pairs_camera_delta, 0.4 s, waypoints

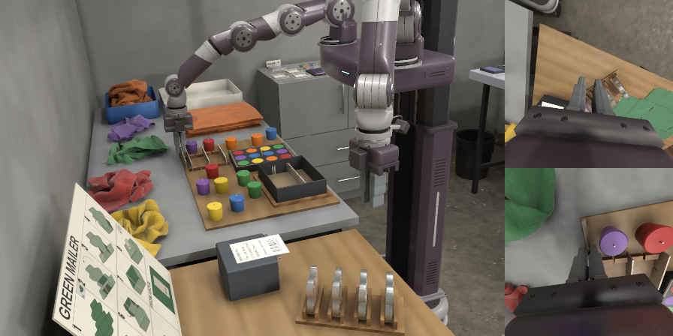R -249 -67 1681, 3 92 40, 96 -13 23, 9. L 246 62 989, 9 91 40, 45 32 -84, 16. Base. Camera 634, -8 -91 -40

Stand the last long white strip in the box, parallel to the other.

R: position x=+1 y=+0 z=+1 grip=-9 | L: position x=+0 y=+0 z=+0 | base forward=+0 left=+0 turn_left=+0.0
